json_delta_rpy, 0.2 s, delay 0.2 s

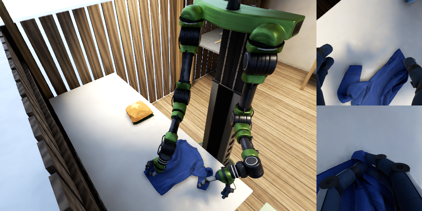R 625 11 46, 35 -55 -76, -44 -81 39, 0, tips 0 -10 145, 12 1 147, -12 3 146. L 481 373 172, 46 -16 -87, 61 -66 44, 118, tips 0 68 145, 12 -67 147, -12 -68 147. Base. Camera 919 590 1134, -43 -62 -66, -79 61 -5

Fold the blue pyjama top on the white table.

{"right": {"position": {"x": -5.1, "y": -5.1, "z": -4.1}, "rotation": {"roll": -0.7, "pitch": 0.7, "yaw": -0.1}}}
